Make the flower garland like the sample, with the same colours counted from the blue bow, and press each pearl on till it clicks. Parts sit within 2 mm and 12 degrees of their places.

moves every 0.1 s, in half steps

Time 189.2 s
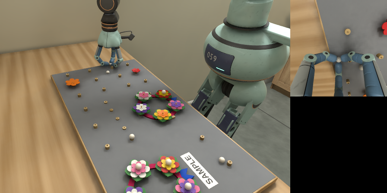C534 R470606459500600500486500401012t500486633i512507633m487507633e516468459

R500504500i497498499m502499499
Rt500502499i496498498m504498498
Rt500499500i499499499m501500499
Rt500501499i498499498m503499498
Rm502499499
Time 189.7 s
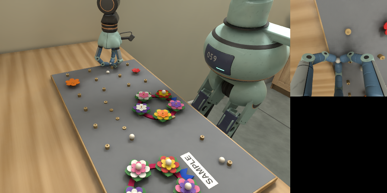C534 R470606459500600500486500401011t500485632i511506632m489506632e516469459

Rt500502499
hold
hold
R500494500
R502486498i498499499
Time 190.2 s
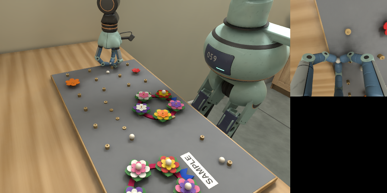C534 R470606459500600500486500401010t500486632i510506632m489506632e516468459

R507474489
R514464475
R525458454
R535460435
R546474420
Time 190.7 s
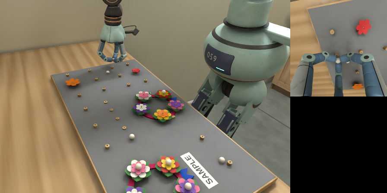C534 R476596449499600500486500401010t500486632i510506632m489506632e523460454

R550492414
R552500410m502498499
R550500412
R550500410
R550502412m502499499
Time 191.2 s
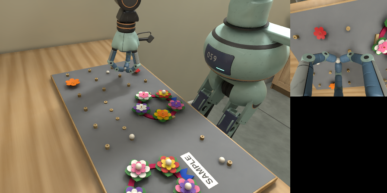C534 R489595426499600500486500401010t500486632i510506632m489506632e530456440

R552502410
R550500412
R544502421
R535504435
R525506456
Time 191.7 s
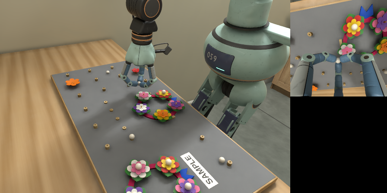C534 R502596404499600500486500401010t500486632i510506632m489506632e536456427

R516504473
R509502487
hold
hold
R498500500
R500502500
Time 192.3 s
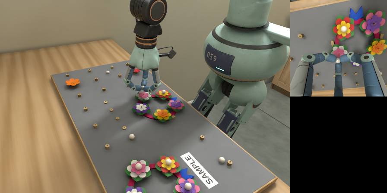C534 R504596400500600500486500401010t500486632i510506632m489506632e537456425

R504508500
R508512499
R506514500
R502512500
R500512500
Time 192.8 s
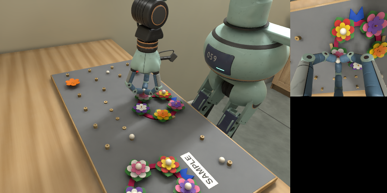C534 R505599400500600500486500401010t500486632i510506632m489506632e537458424

R500512500
R500508500
hold
R500500500i499499500
Rt500502499
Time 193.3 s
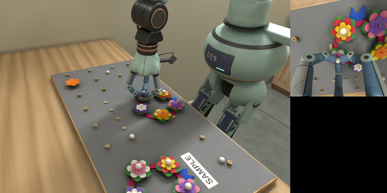C534 R505601400500600500486500401010t500486632i511506632m489506632e536459424

Rt500501499
R500502500t500501500m501500500
Rt500499500i501501499m499500500
R500494500t500497500i502502499m497501500
R500486500t500497500
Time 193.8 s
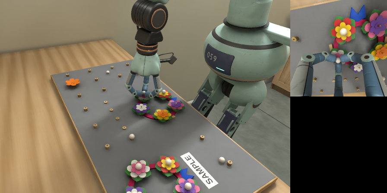C534 R505601400500600500486500401012t500485632i512506632m488506632e536459424

R500480502
R500480504i503501500m498502500
R500488502t500500501i502501501
Ri502501501
hold
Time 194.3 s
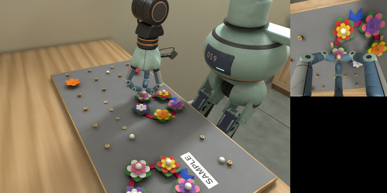C534 R505597400500600500486500401018t500483633i515508632m485509632e538456425

R500500500
Rt500505500i496498500m504498500
hold
R500502500t500505500
Rt500504500i496498500m504498500
R500502500t500504500i496498500m504498500
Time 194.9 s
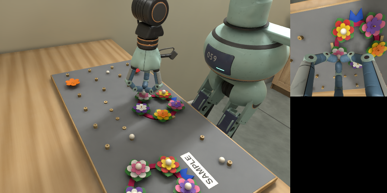C534 R505597400500600500486500401009t500489633i511506632m489507632e537457425

R500502500t500505500i496498500m504498500
R500504500t500505500i496497500m504497500
R500506500t500505500i496497500m504497500
R500510500i496497500m504497500
R500510500t500503498i497498498m503498498
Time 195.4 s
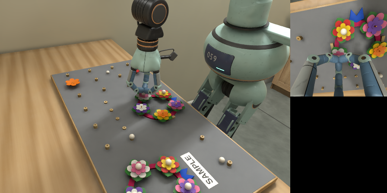C534 R505598401500600500486500401000t500493634i507504634m493504634e537457425

R500512500t500511492i487492489m513492489
Rt500518485i478487478m521488478
Rt500522481i474485471m525485472
R498510498t500520483i475485473m524486474
hold
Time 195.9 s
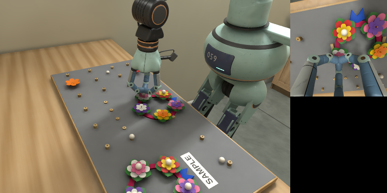C534 R505599401500600500486500401000t500495632i505504632m495504631e537458424

R498506498t500519484i476486474m523486475
R498494498t500510490i485491484m515491484
R496482498t500493499i503501496m497501496
R491480509500498500500t500480502i517509501m483509501
R483486521500496500500t500479503i518511502m482511502
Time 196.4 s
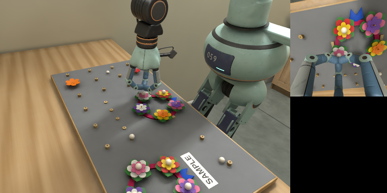C534 R504596401500600500487500401006t500488631i509505630m491505629e537456426

R469494538500494500500t500484503
R454498551500494500500t500493500
R444500564500492500500
R439500573500492500500t500499499
R435500575502492500500i501500500m499500500
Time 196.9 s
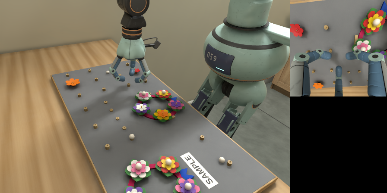C534 R492595416500600499493499400040t500472633i524514633m476514632e531457435

R435502575502494500500
R435502575500494500500
R437504573500492502500
R444508564502492502500
R454512553502494502500
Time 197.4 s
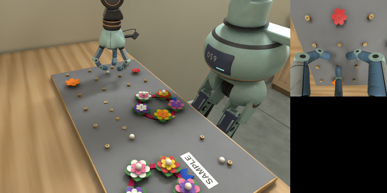C534 R475596435500600500500500400040t500472633i524514633m476514633e523461446

R469514538500494500500
R480512524500494500500
R491508513
hold
hold
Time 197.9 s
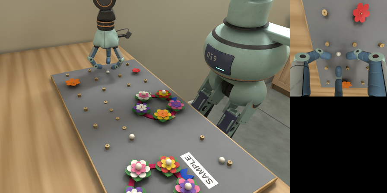C534 R470599441500600500504500400040t500472633i524514633m476514633e520465449

R500500498
hold
hold
R500502500500488500500t500506500i495497500m504497500
R500504500500474500500
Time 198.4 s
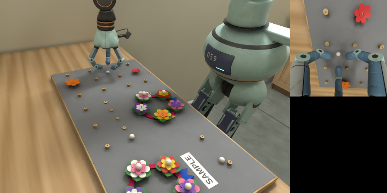C534 R470599441500600500510500401036t500474633i522513633m477513633e520465449

R500506500500470500500m504498500
R500510500500470500500t500500499i497498499m503499499
R500514502500468500500t500506496i490494494m510494494
R500516502500470500500t500500499i496498498m503498498
R500518500500482500500t500506497i490494494m510494495
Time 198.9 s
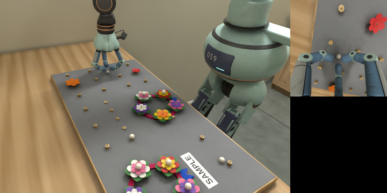C534 R470602441500600500537500407020t500480630i514508630m485508629e519467449

R500520500t500498502i505503503m496502503
R500518500t500499502
R500514500i507504504
R500508500m497502502
R500504500
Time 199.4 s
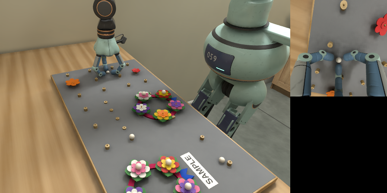C534 R470606441500600500538500407027t500479632i518511632m482510632e517470449

R500502500
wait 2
Rt500506500i496498500m504498500
hold
Ri496498500m504498500
Rt500504500i496498500m504498500
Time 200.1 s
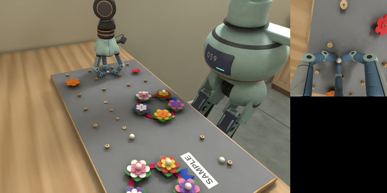C534 R470606441500600500538500407018t500484632i515509632m485509633e517470449

Rt500503500i496498500m504498500
Rt500503500i496498500m504498500
Rt500501499i497498498m503498498
Rt500501499i497498498m503498498
Rt500502499i497498498m503498498
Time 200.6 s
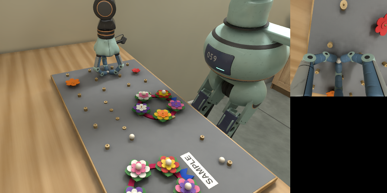C534 R470606441500600500538500407011t500487632i511507632m488506632e517470449

hold
hold
hold
R500494500
R502486498
R507474487
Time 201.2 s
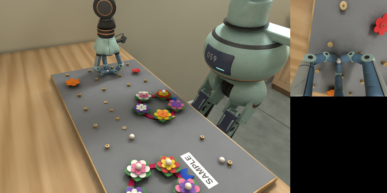C534 R470605441500600500538500407010t500487632i511507632m489506632e517469449

R514464475
R525458454
R535458435
R545474423500500500500
R550490414
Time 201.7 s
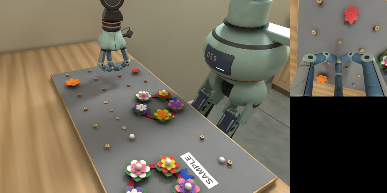C534 R478595427500600500538500407010t500487632i511507632m489506632e525460442

R550500410
R550500410
R550500410
R550500410
R550502408
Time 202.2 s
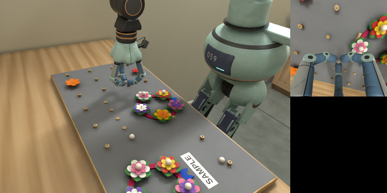C534 R491595403500600500538500407010t500487632i511507632m489506632e533459428

R548502412
R543502423
R537504435
R527506454
R516504471
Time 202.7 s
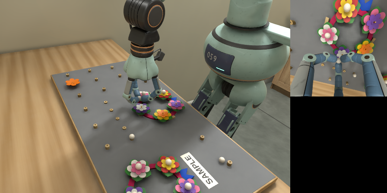C534 R502596384500600500538500407010t500487632i511507632m489506632e538461418

R507502487
hold
hold
hold
R502506504
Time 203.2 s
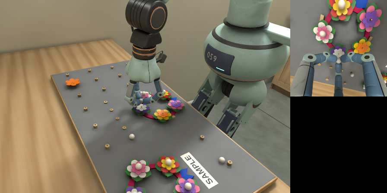C534 R503596383500600500538500407010t500487632i511507632m489506632e539462417

R504512506
R504516504
R502514502
R500514502
R500512500
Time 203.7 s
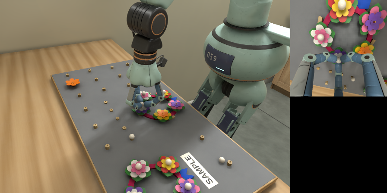C534 R504600384500600500538500407010t500487632i511507632m489506632e538464416

R500508500
hold
Ri499498500m502500500
hold
hold
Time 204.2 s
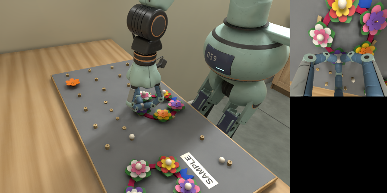C534 R504601384500600500538500407010t500487632i512506633m489507633e538464416

Rt500500499i499500499m501499499
Rt500499500i500501499m499500499
R500494500t500497500i503502499m497501499
R500486500t500497500
R500482500
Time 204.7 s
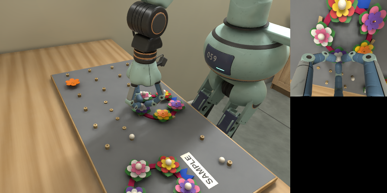C534 R504599383500600500538500407016t500484632i514508632m486508632e538463416

R500482500t500498500
R500486500i501501501m499501501
hold
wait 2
R500502500t500505500i496497500m504498500
hold
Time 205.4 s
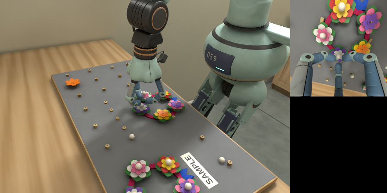C534 R504597384500600500538500407017t500484632i514509633m486508633e539461417

R500502500i496497500m504497500
R500502500t500504500i495498500m504497500
R500504500t500504500i495498500m504497500
Ri495498500m505498500
R498506498t500504501i495497500m505498500
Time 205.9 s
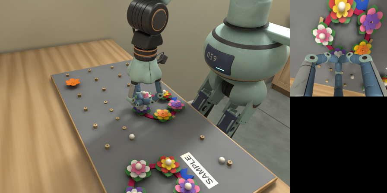C534 R504598384500600500538500407002t500491632i507505633m492504633e539462417

R500510498t500504501m504498500
R500510500t500501500i499499499m502499499
R500512502t500505496i492495494m508495494
Rt500513490i482489484m518490484
Rt500519483i475485473m525486473
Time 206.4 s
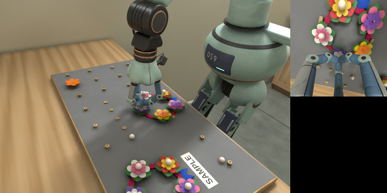C534 R504599383500600500538500407000t500493632i507504633m493503633e538463417

R500510500t500519483i474485471m526486471
Rt500518484i475486473m525486473
hold
R500506502t500518485i476486474m524486474
R500494502t500509491i485491484m516491484
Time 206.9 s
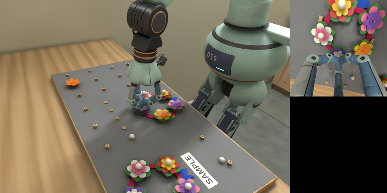C534 R504599383500600500538500407000t500494631i505503632m494503632e538463417

R500482500t500493498i503502496m497502496
R497480484t500480502i517510501m483510501
R493486462t500479503i519511502m482511502
R489496433
R483500409
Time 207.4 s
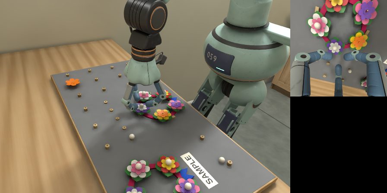C534 R502595375500600500538500407035t500473633i521512632m479512632e540464414

R481508403m497502500
R482512411
R487514433
R491514457
R497508480
